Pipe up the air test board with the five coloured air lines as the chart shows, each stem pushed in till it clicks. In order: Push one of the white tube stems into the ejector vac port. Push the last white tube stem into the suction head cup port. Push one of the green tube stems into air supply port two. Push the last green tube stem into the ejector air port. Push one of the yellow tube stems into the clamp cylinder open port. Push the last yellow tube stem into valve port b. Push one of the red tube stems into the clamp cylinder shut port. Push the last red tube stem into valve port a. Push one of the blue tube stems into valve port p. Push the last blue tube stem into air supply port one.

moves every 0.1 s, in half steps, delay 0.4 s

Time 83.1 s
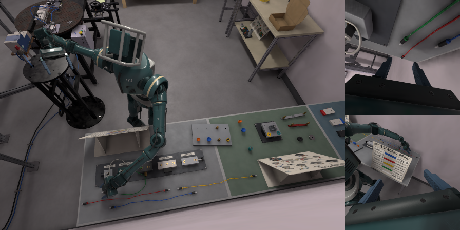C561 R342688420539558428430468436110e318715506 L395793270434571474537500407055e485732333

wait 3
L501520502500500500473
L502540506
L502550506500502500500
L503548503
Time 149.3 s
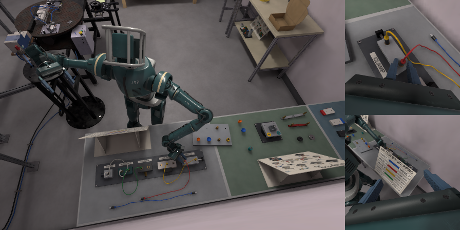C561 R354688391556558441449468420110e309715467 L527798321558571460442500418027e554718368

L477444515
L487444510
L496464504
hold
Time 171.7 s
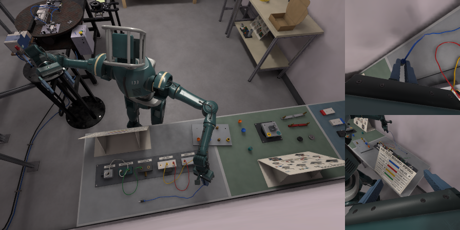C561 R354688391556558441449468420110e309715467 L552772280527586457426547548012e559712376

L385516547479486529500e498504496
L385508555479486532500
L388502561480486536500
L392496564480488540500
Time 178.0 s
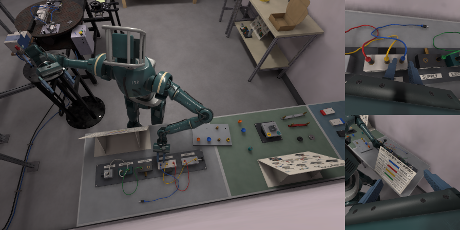C561 R354688391556558441449468420110e309715467 L485790319493570429400500509031e556718371

L500500498
hold
hold
L494488479509486507503
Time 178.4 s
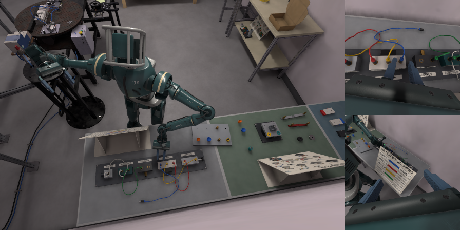C561 R354688391556558441449468420110e309715467 L485786320493570429400500509031e557717373

L485476457516470516507e476486462
L480472444521462522500
L479474442521460524500
L480480450519462526500
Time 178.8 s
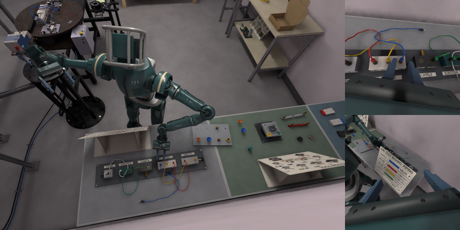C561 R354688391556558441449468420110e309715467 L485785318495572431400498505034e556717371

L481486456517466526505
L481490456515464526500
L481494454515462528503
L481498452516462532500
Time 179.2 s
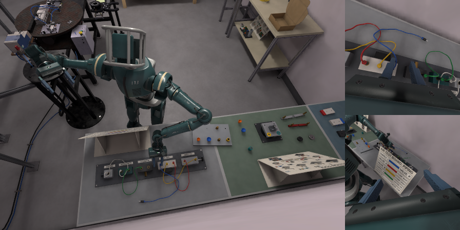C561 R354688391556558441449468420110e309715467 L481780308500580440404484479038e551715364

L481500452516462534503
L479502454516462534500
L479504454516462534500e476500481
L479506454514464537500
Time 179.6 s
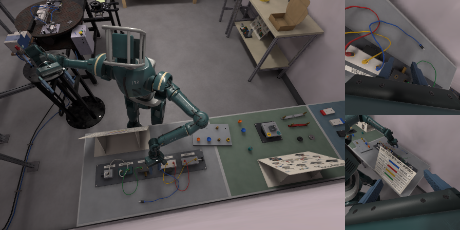C561 R354688391556558441449468420110e309715467 L477778298498587451418470451046e545714358

L481506454514464537504
L481510458514464537500
L479512458514464537500
L481514456514464537500
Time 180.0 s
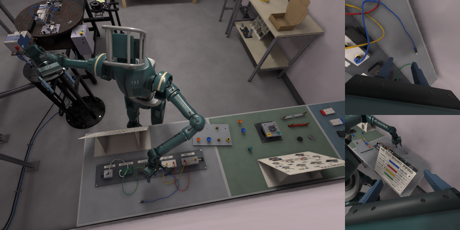C561 R354688391556558441449468420110e309715467 L472779288488591460446460426049e540715354

L481514456514464537500
L481518458514464539500
L481518460514464539500
L481522458516464538500
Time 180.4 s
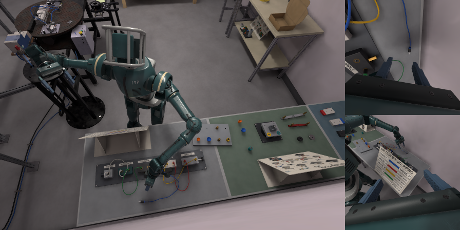C561 R354688391556558441449468420110e309715467 L467782277471589466485460410053e534719350

L481524458516464536500
L481526458514464537500
L483526460514466537500
L486526463514468535500
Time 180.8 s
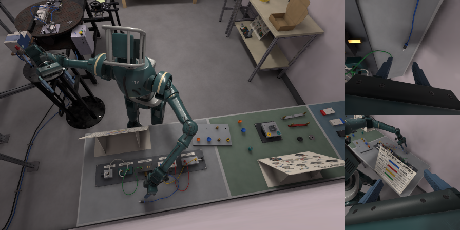C561 R354688391556558441449468420110e309715467 L463785269458584466516470406053e530723348

L488524469511474529500
L494514483506484515500
L497504494
hold
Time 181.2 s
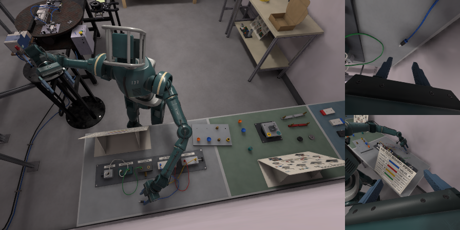C561 R354688391556558441449468420110e309715467 L459792259443574463549494413053e520733346

L500498500500500500500
L500504500500500500480
L498520500500496500500e498500500
L496538502500490500500
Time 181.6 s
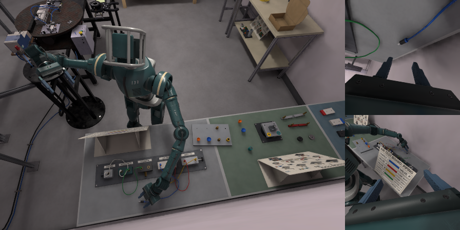C561 R354688391556558441449468420110e309715467 L458793257441571461556500417053e518735346

L496546500500488500500
L498550502500490500500
L500546500500492500500
L500540500
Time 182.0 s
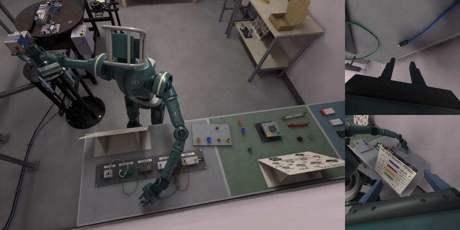C561 R354688391556558441449468420110e309715467 L457796257442571459558500418034e518736346

L498534500
L500528500
L500516500
hold
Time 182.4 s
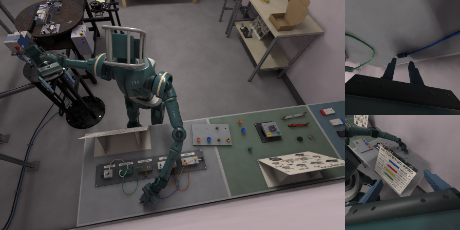C561 R354688391556558441449468420110e309715467 L457806257445571456563500422033e515740346

hold
L502508500500500498467
L502506500
hold
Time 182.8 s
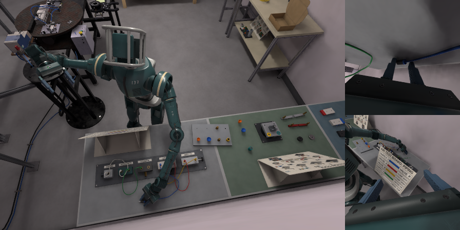C561 R354688391556558441449468420110e309715467 L457810257445570455563500422033e512743347

hold
hold
hold
hold
hold
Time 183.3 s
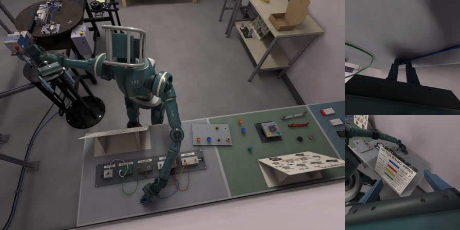C561 R354688391556558441449468420110e309715467 L457810257444570455563500422016e512743347

L502480500
L502454500
L500422498
L498410504498504500500
L500418514493516493500e540450500
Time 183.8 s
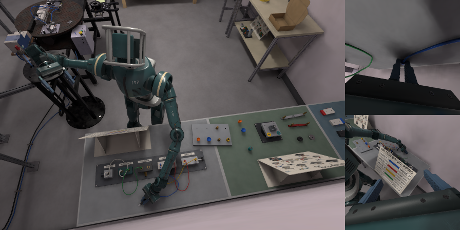C561 R354688391556558441449468420110e309715467 L457810257445570455563500422012e512743347

L501440524487530487500e537462504
L499464528482536484500
L501484530482536484500
L502490532480538482500
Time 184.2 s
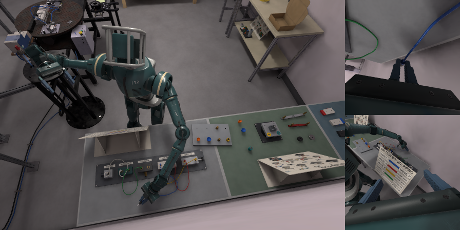C561 R354688391556558441449468420110e309715467 L457792258445571456559496420012e522732346

L502492536478542480500
L500492536476544481500
L502492536474544481500
L502492536472544481500
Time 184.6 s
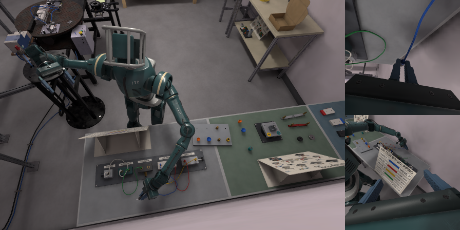C561 R354688391556558441449468420110e309716466 L457787264442572461537480409012e527729348

L502492536472542481500
L502492534470542481500
L502492534470542479500
L504492534470540479500
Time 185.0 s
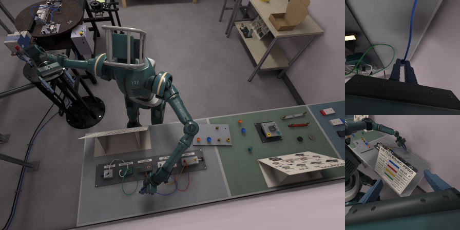C561 R354688391556558441449468420110e309716466 L458785272441573466502459409012e532729351

L504492534470540481500e522486514
L502492534468540481500
L502492532468538479500
L502494532468538479500
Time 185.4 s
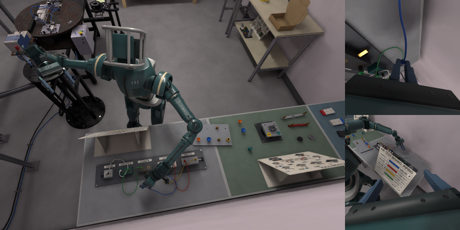C561 R354688391556558441449468420110e309716467 L458783279441574468468442425012e538728354

L503492530468538479500
L504492532468538479500
L504492532467538477500
L504492532467536477500
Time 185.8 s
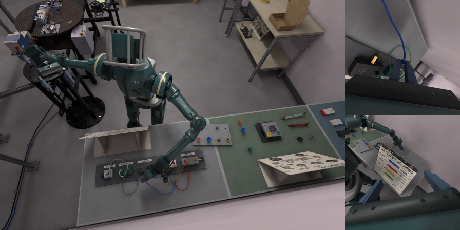C561 R354688391556558441449468420110e309715467 L459781288442574466438433460012e544725358

L503492530467536477500
L501492530465536478500
L503492530465536476500
L503492530465534476500
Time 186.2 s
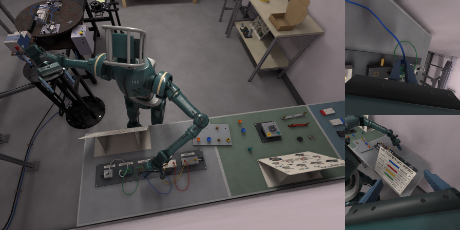C561 R354688391556558441449468420110e309715467 L460780294444575464422437492012e547724361

L503492530465534476500
L503494530465534474500
L503494530467534474500
L503500528467532474500
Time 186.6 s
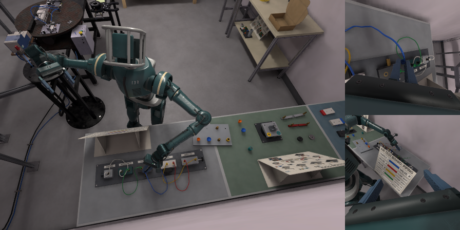C561 R354688391556558441449468420110e309715467 L461777301446574459416457533012e551721366

L503508526469530477500
L502530520478522482500
L501546512487512489500
L498534504
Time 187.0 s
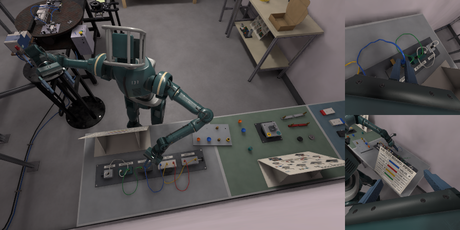C561 R354688391556558441449468420110e309715467 L462776307449572454421482559012e554720368

hold
L500500500500502500500
hold
L500500500500500500500
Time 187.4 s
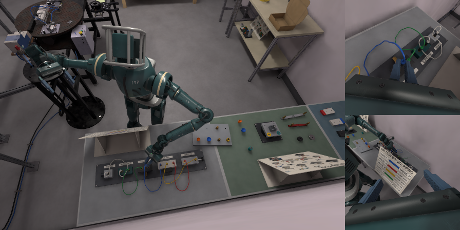C561 R354688391556558441449468420110e309715467 L462783310450571450429500571012e555722370

L500500500
hold
L500502500
L504518504
L509534507
